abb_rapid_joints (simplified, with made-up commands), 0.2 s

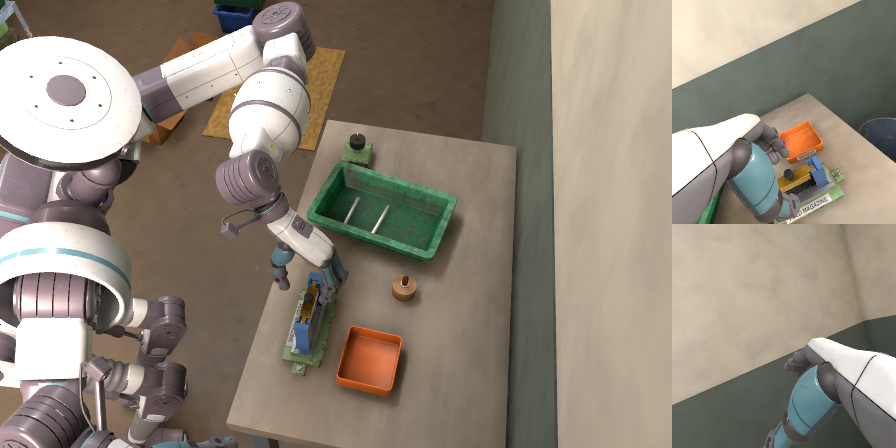R joints 22 53 84 144 56 -95 76, 404 -606 328, 85 5 -53, 27 -90 35, 119, tips 21 -14 152, 30 130 154, 6 130 155. L joints 140 17 -84 124 72 -81 92, 526 -205 148, -9 -14 -99, -93 37 3, 60, tips 21 -18 153, 34 -98 155, 9 -98 155. Torso joints 283. Base. Camera 488 -842 1122, 10 62 -78, 99 -15 0
T_ROB_R: MoveAbsJ [22.0,53.2,83.5,143.7,55.9,-95.5,76.2], v10, fine, tool0;
T_ROB_R: g_MoveTo 119.0;
T_ROB_R: Set_thumb [21.3,-13.6,151.9];
T_ROB_R: Set_index [29.9,129.6,153.6];
T_ROB_R: Set_middle [5.7,130.2,154.5];
T_ROB_L: MoveAbsJ [140.5,17.2,-83.7,124.4,72.4,-80.9,92.3], v10, fine, tool0;
T_ROB_L: g_MoveTo 59.9;
T_ROB_L: Set_thumb [21.2,-18.0,152.8];
T_ROB_L: Set_index [33.7,-98.4,154.7];
T_ROB_L: Set_middle [9.2,-98.1,154.5];
Set_torso [283.5];
Set_base [0.0,0.0,0.0];

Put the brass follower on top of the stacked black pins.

T_ROB_R: MoveAbsJ [21.8,52.6,83.3,143.9,55.6,-95.2,76.0], v20, fine, tool0;
T_ROB_L: MoveAbsJ [142.2,19.3,-81.5,127.5,75.6,-82.3,93.2], v200, fine, tool0;
T_ROB_L: g_MoveTo 60.5;
T_ROB_L: Set_thumb [21.2,-17.7,152.8];
T_ROB_L: Set_index [33.9,-99.0,154.7];
Set_torso [287.5];
Set_base [0.1,0.2,0.0];
